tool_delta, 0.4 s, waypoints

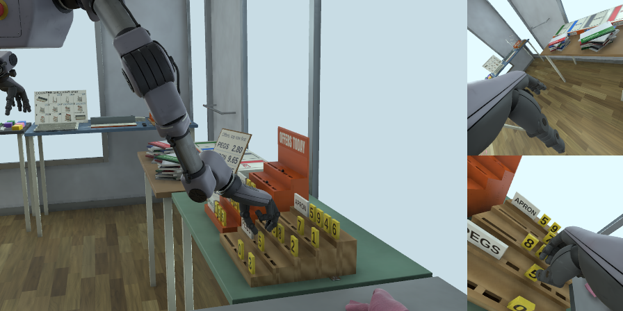R 65 446 1307, 19 98 5, 95 -20 25, 20, tips 15 29 125, 22 64 125, 5 64 125, -11 40 66, -27 37 60. L -837 202 2017, 0 100 0, -24 0 -97, 96, tips 15 12 123, 26 -105 124, 5 -106 125, -16 -106 122, -40 -102 103. Base. Camera 547, 0 19 98, 100 2 0

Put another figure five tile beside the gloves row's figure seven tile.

R500494523500500500501t500500500i500500500m500501500r500500499l500500500 L500500500500500500500 B500500500
